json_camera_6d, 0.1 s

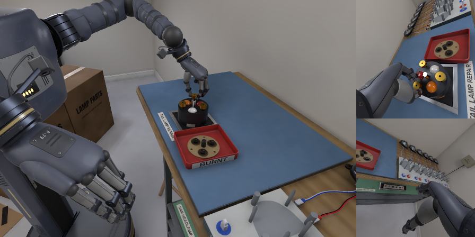R -135 117 328, -1 81 59, 98 11 -14, 96, tips 15 -12 123, 21 106 124, 4 106 125, -13 107 122, -28 104 102. L 62 -92 789, -1 80 60, -88 -29 38, 16, tips 16 -31 124, 23 -62 125, 6 -63 125, -10 -43 56, -22 -41 51. Base. Camera 497, 1 -81 -59
{"right": {"position": [-0.135, 0.117, 0.328], "rotation": [0.176, -0.580, 0.795, 0.984, 0.111, -0.137], "gripper": 0.096, "thumb": [0.015, -0.012, 0.123], "index": [0.021, 0.106, 0.124], "middle": [0.004, 0.106, 0.125], "ring": [-0.013, 0.107, 0.122], "little": [-0.028, 0.104, 0.102]}, "left": {"position": [0.062, -0.092, 0.789], "rotation": [-0.482, 0.517, -0.707, -0.876, -0.295, 0.381], "gripper": 0.016, "thumb": [0.016, -0.031, 0.124], "index": [0.023, -0.062, 0.125], "middle": [0.006, -0.063, 0.125], "ring": [-0.010, -0.043, 0.056], "little": [-0.022, -0.041, 0.051]}, "base": [0.000, 0.000, 0.000]}

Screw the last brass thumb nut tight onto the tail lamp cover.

{"right": {"position": [-0.135, 0.117, 0.328], "rotation": [0.176, -0.580, 0.795, 0.984, 0.111, -0.137], "gripper": 0.096, "thumb": [0.015, -0.012, 0.123], "index": [0.021, 0.106, 0.124], "middle": [0.004, 0.106, 0.125], "ring": [-0.013, 0.107, 0.122], "little": [-0.028, 0.104, 0.102]}, "left": {"position": [0.063, -0.093, 0.789], "rotation": [-0.726, 0.403, -0.557, -0.688, -0.435, 0.581], "gripper": 0.001, "thumb": [0.015, -0.045, 0.119], "index": [0.022, -0.054, 0.123], "middle": [0.006, -0.057, 0.123], "ring": [-0.010, -0.043, 0.056], "little": [-0.021, -0.041, 0.051]}, "base": [0.000, 0.000, 0.000]}
